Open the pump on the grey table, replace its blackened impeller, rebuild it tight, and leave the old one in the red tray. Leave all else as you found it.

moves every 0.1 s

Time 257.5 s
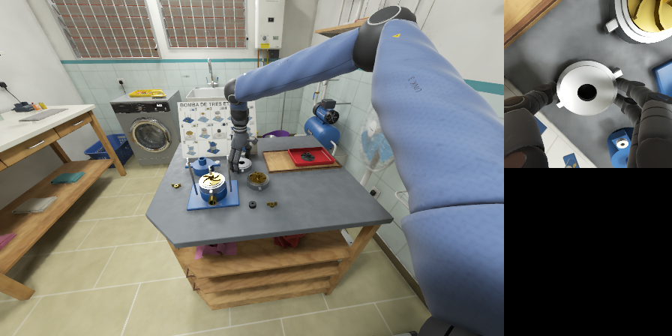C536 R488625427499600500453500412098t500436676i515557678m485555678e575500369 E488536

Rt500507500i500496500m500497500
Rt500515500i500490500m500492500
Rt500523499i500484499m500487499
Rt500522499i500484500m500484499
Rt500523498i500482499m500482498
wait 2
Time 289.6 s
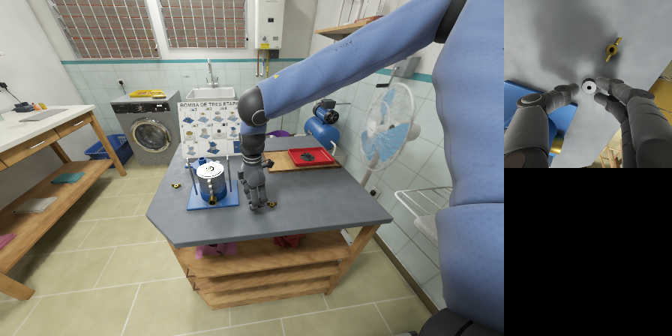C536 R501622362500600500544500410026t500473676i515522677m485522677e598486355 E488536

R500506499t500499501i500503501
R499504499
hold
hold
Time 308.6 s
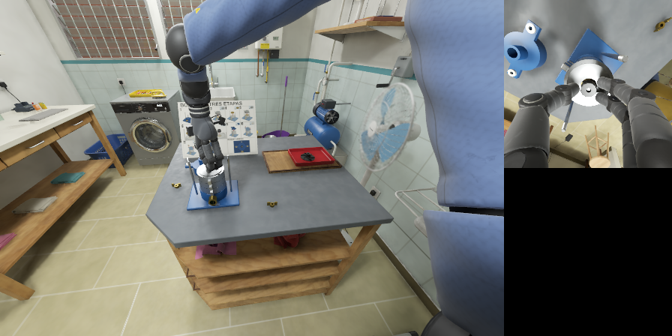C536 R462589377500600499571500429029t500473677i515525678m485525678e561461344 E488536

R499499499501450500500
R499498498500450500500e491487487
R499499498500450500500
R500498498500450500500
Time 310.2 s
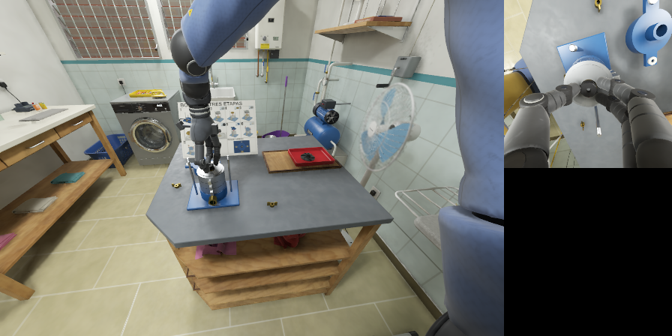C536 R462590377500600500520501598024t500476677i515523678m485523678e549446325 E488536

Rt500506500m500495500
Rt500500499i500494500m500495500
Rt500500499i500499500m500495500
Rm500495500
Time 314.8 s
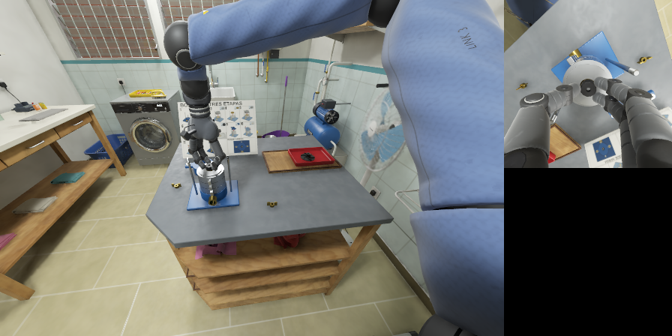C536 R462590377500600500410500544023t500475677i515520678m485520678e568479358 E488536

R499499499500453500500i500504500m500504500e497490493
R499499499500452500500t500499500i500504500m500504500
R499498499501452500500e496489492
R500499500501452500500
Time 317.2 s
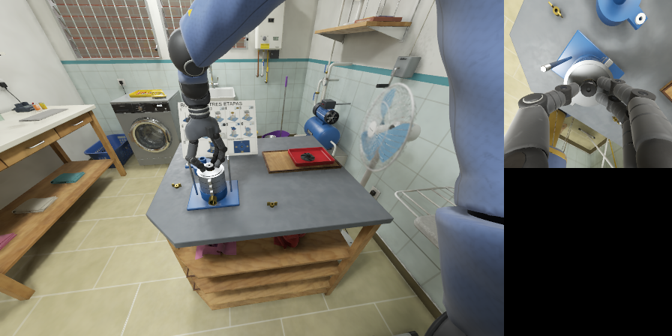C536 R462590377500600500566500575029t500473677i515525678m485525678e551448329 E488536

R499499499500450500500e487490486
R500499499500455500500
R499498499500474500500
R499499498500492500500
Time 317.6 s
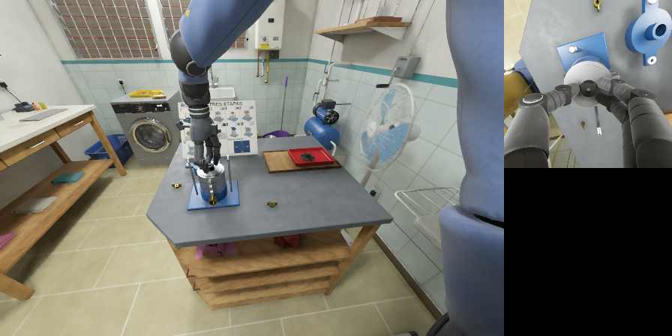C536 R462590377500600500520500598029t500473677i515525678m485525678e546444323 E488536

R500500499500499500500
hold
hold
Rt500506500i500495500m500496501
hold
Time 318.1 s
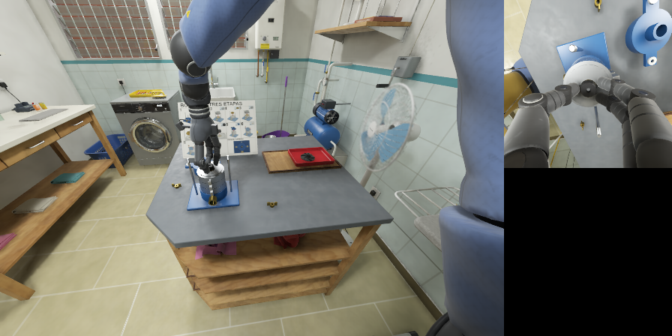C536 R462590377500600500520500598027t500474677i515524678m485524678e546444323 E488536

Rt500506500i500495500m500495500
Rt500500499i500494500m500494500
Ri500495500m500494500
Rt500504499i500499499m500499499
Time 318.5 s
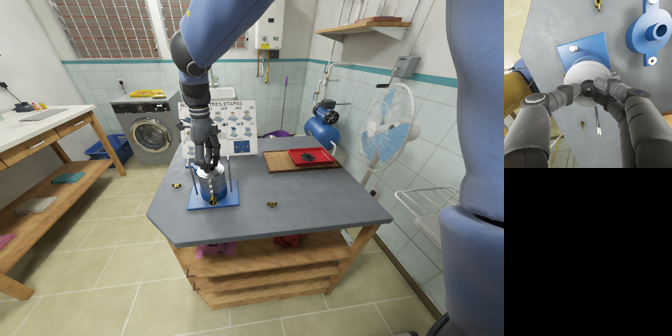C536 R462590377500600500520500598021t500476677i515519679m485519679e546444323 E488536

Rt500513496i500495497m500495497
Rt500520493i500490495m500490495
R499498499500505500500t500522491i500486494m500486494e504505507
R498498499500523500500i500486495e523521530
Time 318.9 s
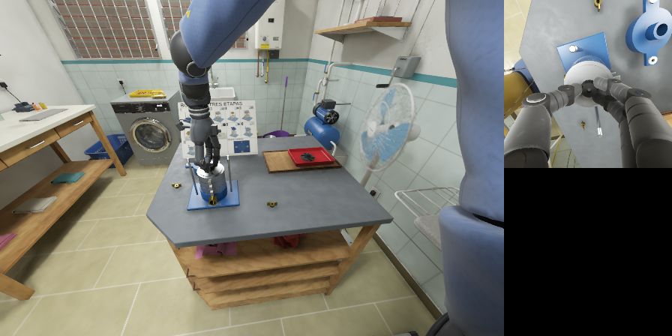C536 R462590377500600500523500597017t500479676i515518677m485519678e547445324 E488536

R498498500500540500500m500485495e537538550
R499497501500548500500t500519492e530535543
R499497500500550500500
R498497499501550500500m500487495
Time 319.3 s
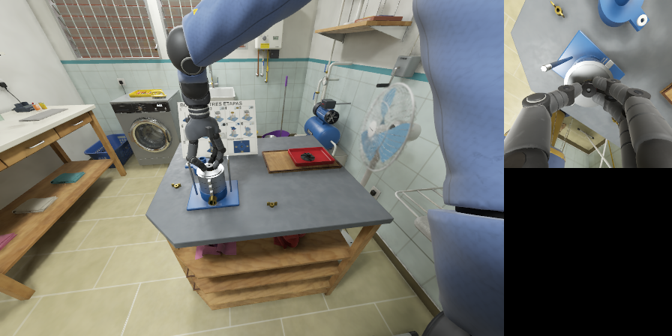C536 R462590377500600500578501563017t500479677i515517677m485518678e559458340 E488536

R499497499500550500500
R499497499500550500500e506514513
R500497500500550500500
R500497499500549500500
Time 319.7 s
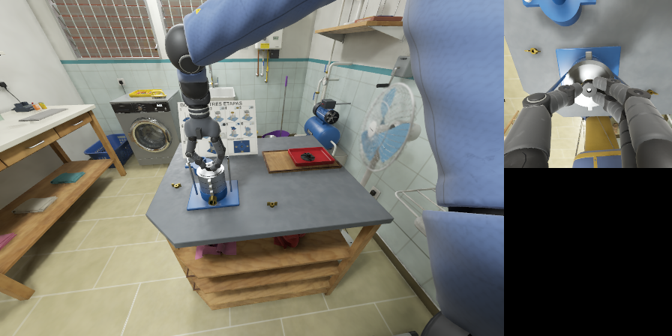C536 R462590377500600500600500492016t500479676i515518678m485518678e562464346 E488536

R500497499500549500500e504513512
R500497499500549500500
R500497499500550500500e504513511
R500497499499548500500
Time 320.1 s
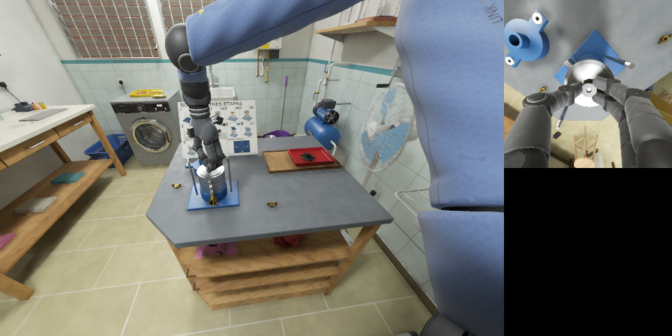C536 R462590377500600500568500427016t500479676i515517678m485518678e565470351 E488536

R499497498500546500500
R499497498500544500500e500505504
R499497498500546500500
R499497498500548500500e502508506
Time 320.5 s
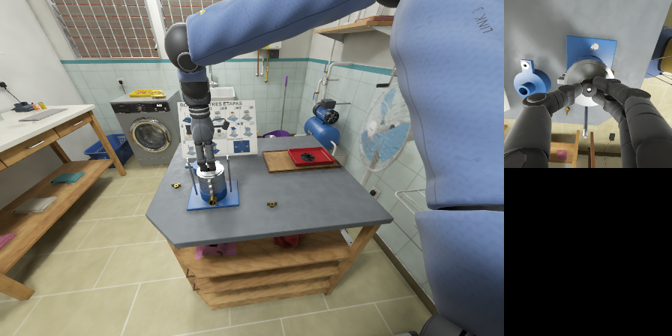C536 R462590377500600500506500400016t500479676i515517678m485518678e566473353 E488536

R499497498499549500500
R499497498499549500500
R499497498500549500500e503513509
R499496498500549500500
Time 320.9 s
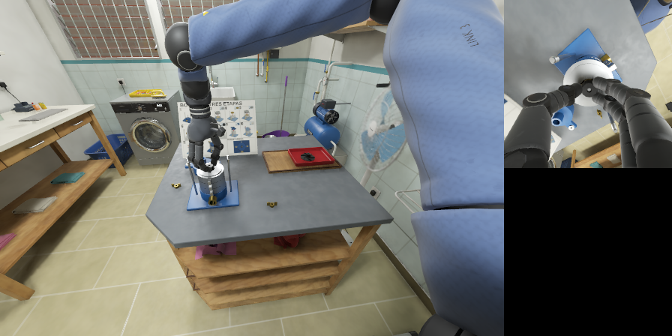C536 R462590377500600500437500423016t500479676i515517678m485518678e567478357 E488536

R498496498500549500500e502512508
R498496498500549500500e502511507
R498496498500549500500e501511507
R498496498500548500500e502511507
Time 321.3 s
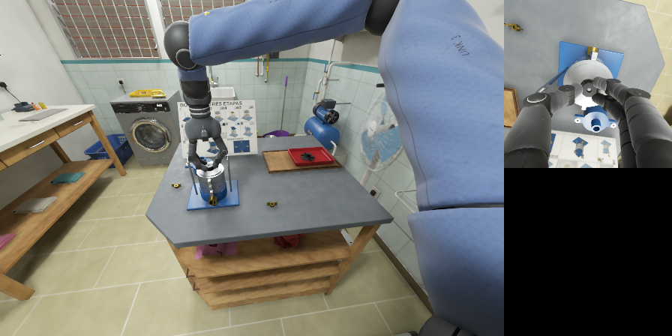C536 R462590377500600500401500486015t500479676i515517678m485518678e568483360 E488536

R498497499500546500500e500498499
R498497499500543500500e496480487
R498497499500538500500e496481488
R498497499500532500500e499490493
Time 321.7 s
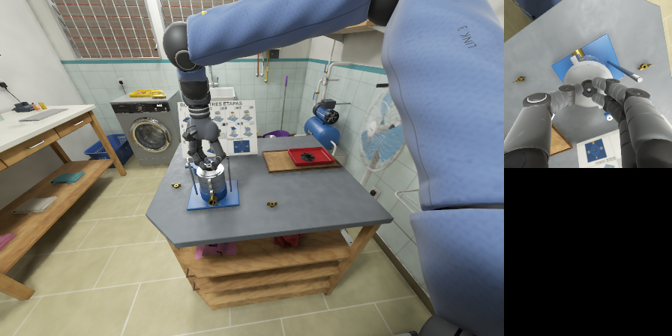C536 R462590377501600500412501547014t500480676i515515677m485518677e567478357 E488536

R498497500500522501500
R499497500500510501500
hold
hold
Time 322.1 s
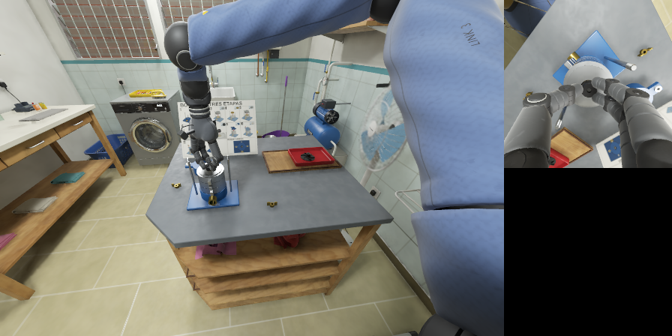C536 R462590376500600500423500563014t500480676i515515677m485518677e567478357 E488536

R499496500t500514494i500493497m500490496
R499495500t500505498i500497499m500496499
R499494500t500499500i500501500m500501500
R499492500t500498500i500502500m500502500
R499489500t500498500i500503500m500503500e499494496
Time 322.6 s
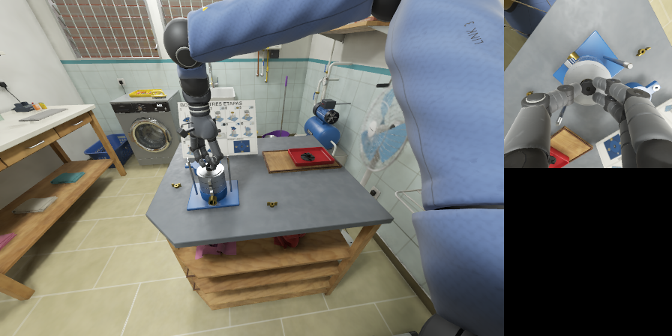C536 R462588377500600500423500564019t500477677i515517678m485519678e568477356 E488536

R499485500t500497500i500504500m500505500
R498475501500496500500t500489500i500514500m500512500e497483487
R496467505500490500500t500489500i500515500m500512500e494476481
R491471513501478500500m500510500e487479483
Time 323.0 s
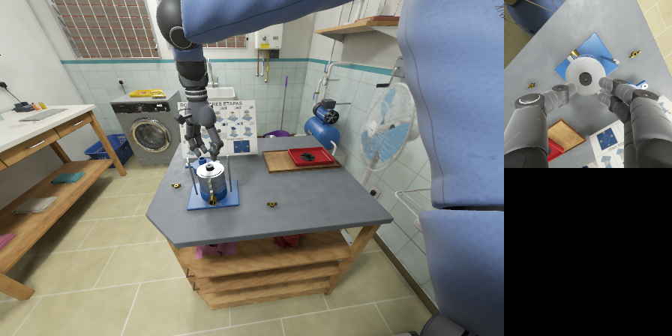C536 R461577379499600500416500555041t500467677i515530678m485531678e567469350 E488536

R488484521501467499500t500496500e480487490
R487498525500461499500e477494496
R487507525500459500500e478497498
R488511524501459500500e477499499
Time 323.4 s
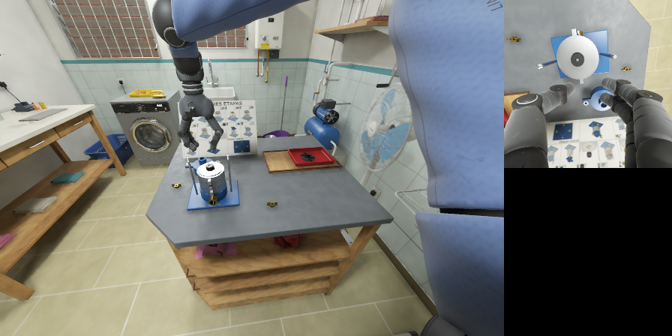C536 R456577390500600499400500499047t500465677i515534678m485534678e557465347 E488536

R487512524501459500500e475500500
R487512523501458500500e475501500
R487512523501458501500e475501499
R487513525501459501500
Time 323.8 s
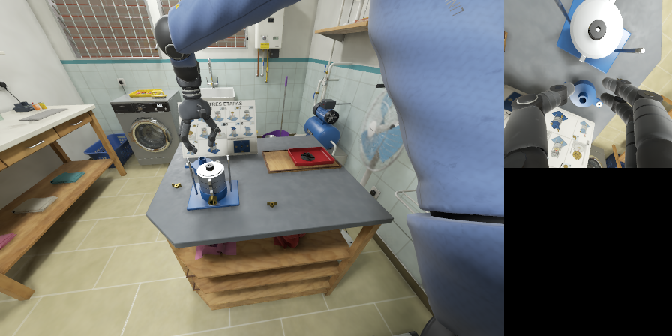C536 R451583401500600499420499440047t500465677i515534678m485534678e546464346 E488536

R486515527501459500500
R486518527501459500500
R486521526501459501500
R487524525501460501500
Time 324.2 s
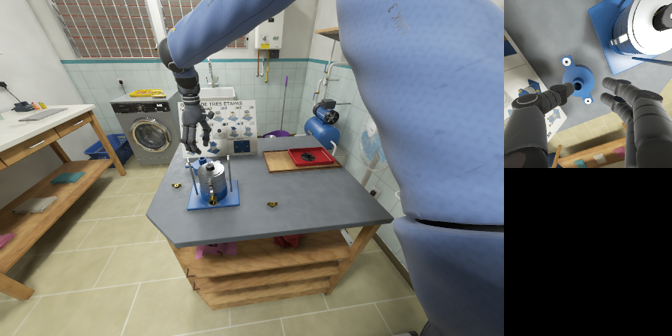C536 R445592413500600499469499405047t500465677i515534678m485534678e533467346 E488536

R488525523501462501500e480523515
R490522517502469501500e491528521
R493518512502478501500e497527521
R496513506501488500500e499522516
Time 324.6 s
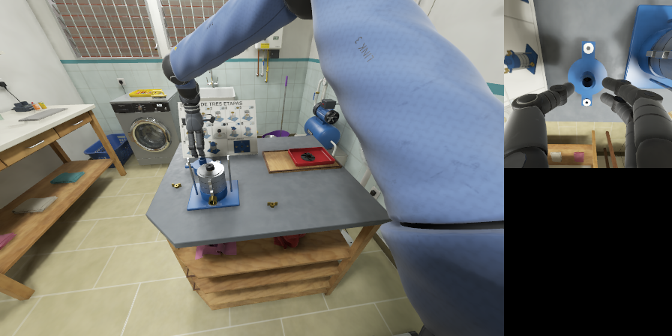C536 R442601420500600499510499401047t500465677i515534678m485534678e528477353 E488536

R498509501e500516511
R499504499e500510507
hold
hold
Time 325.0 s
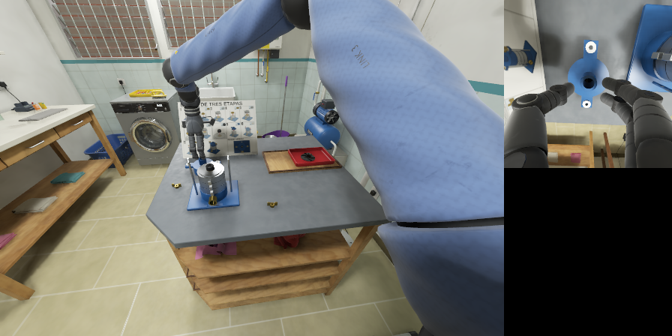C536 R441603421500600500512500401047t500465677i515534678m485534678e528480355 E488536

hold
R500503499
R500508499e502514509
R499514499e504522515
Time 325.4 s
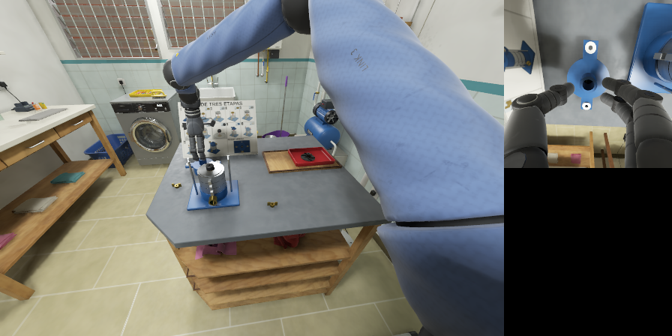C536 R442606421500600500511500401047t500465677i515534678m485534678e529482357 E488536

R499519500
R499517499
R499512498
R499507498
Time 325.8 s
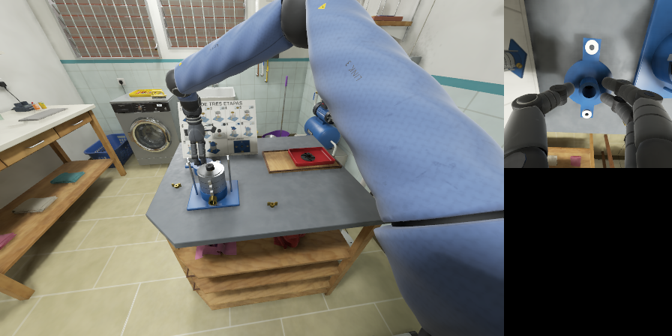C536 R442613421500600500511500401047t500465677i515534678m485534678e530488361 E488536

R499505499
R499503499
hold
hold
Rt500505500i500497500m500496500
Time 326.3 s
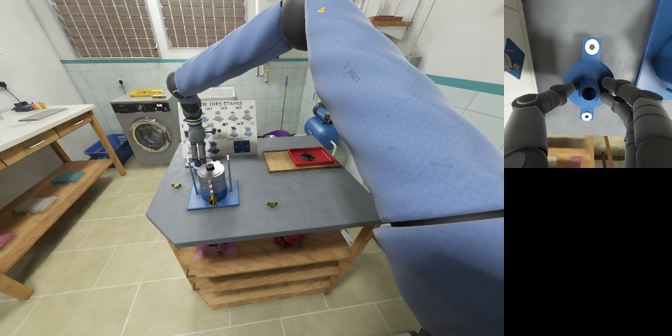C536 R441614421500600500511500401047t500465677i515534678m485534678e530489361 E488536

Ri500496500
Rt500505500i500496500m500496500
Rt500505500i500496500m500496500
Rt500505500i500496500m500496500
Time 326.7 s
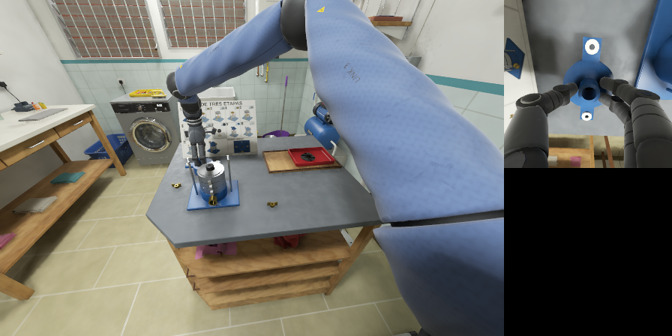C536 R441614421500600500511500401037t500470677i515530678m485530678e530489361 E488536

Rt500505500i500496500m500496500
Rt500505500i500496500m500496500
Rt500501500i500496501m500496501
Rt500500499i500496500m500496500
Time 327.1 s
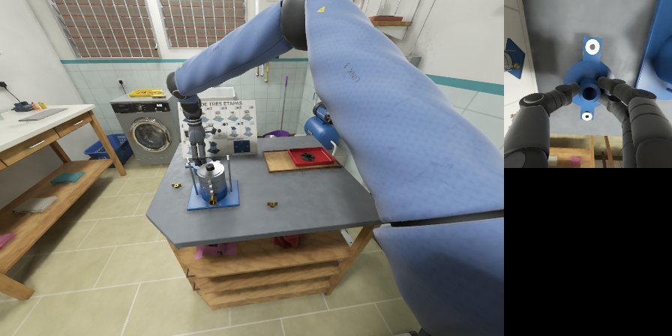C536 R441614421500600500511500401028t500473677i515525678m485524678e530489361 E488536

Ri500499500m500495500
Ri500501500m500498500
Rt500507498i500496499m500496499
Rt500514496i500491497m500492497
hold
Rt500511497
hold
Rt500511497
Rt500512496i500491497m500492497
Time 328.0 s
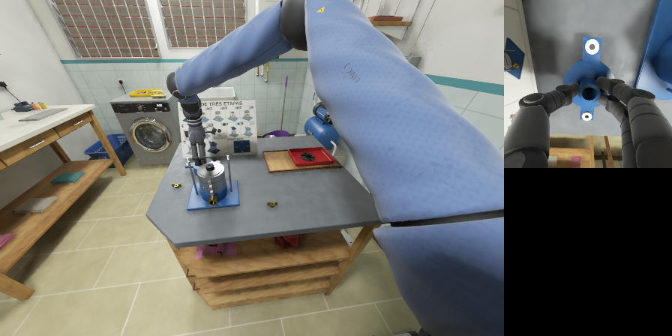C536 R441614421500600500511500401025t500475676i515523678m485523678e530489361 E488536

hold
R500498499m500491497
R500493499t500513496
R500486498i500490497
R499474498t500514495i500489497m500489497
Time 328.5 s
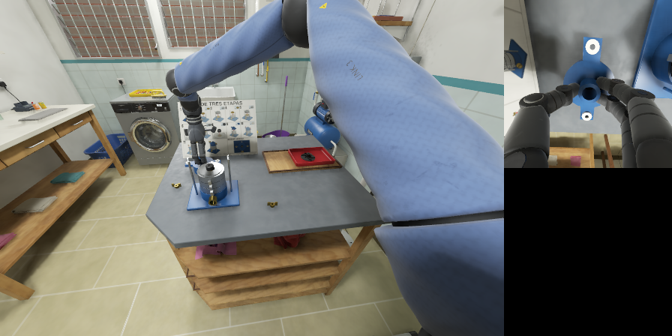C536 R442611420500600500511500401025t500475676i515523678m485523678e530488360 E488536

R499463498t500515494i500488496m500489496
R500451497m500488496
R502446494t500515495e499475482
R503445491e501472479
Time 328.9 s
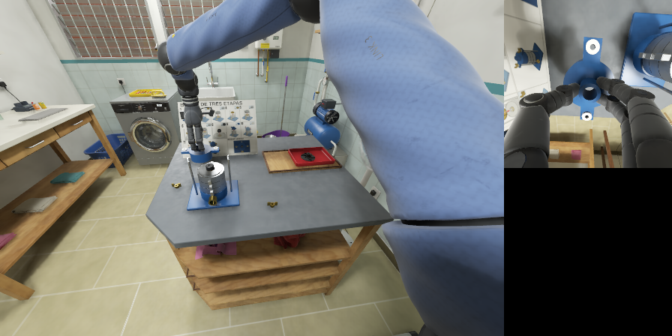C536 R442591419500600500511500401025t500476676i515523678m485523678e532478354 E488536

R506448486e503473480
R509452478e511474481
R513458470e519475482
R517464463e525477483
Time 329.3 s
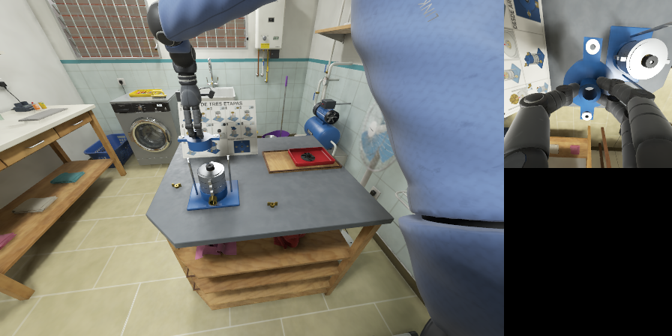C536 R447572409500600501511501401025t500476676i515523678m485523678e538465346 E488536

R519471458e529479484
R520478455e532482486
R521484454e534486487
R521492453499499500500e534491490
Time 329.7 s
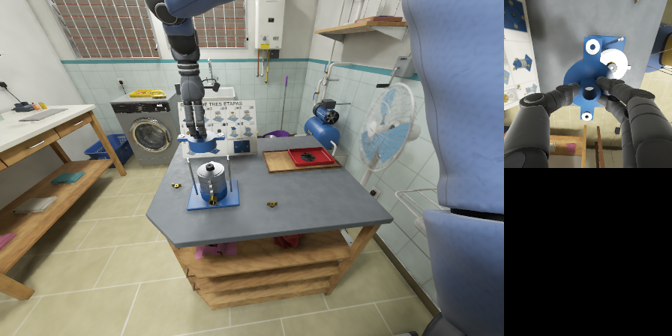C536 R456564390500600501511501401025t500476676i515523678m485523678e553456339 E488536

R521500455e532495494
R516509466
R509518478
R503519490499500499500
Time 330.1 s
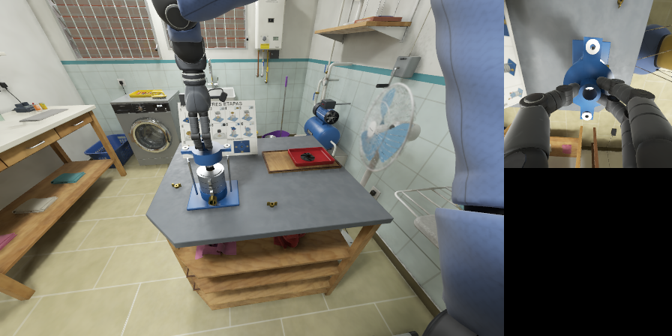C536 R462570378500600501512501401025t500476676i515523678m485523678e565456338 E488536

R499512496
R498503498
hold
R500498498
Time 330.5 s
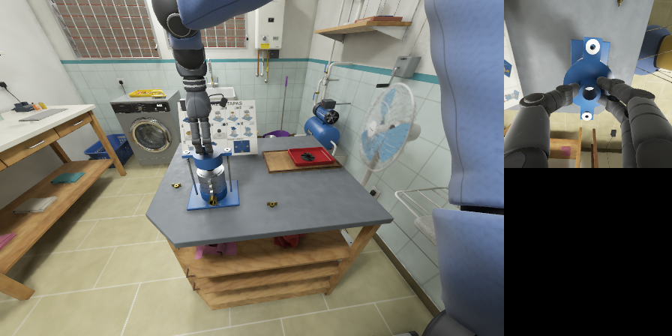C536 R462572378500600500512500401025t500476676i515523678m485523678e565457339 E488536

hold
R499498499
hold
hold
R499501499499499500500
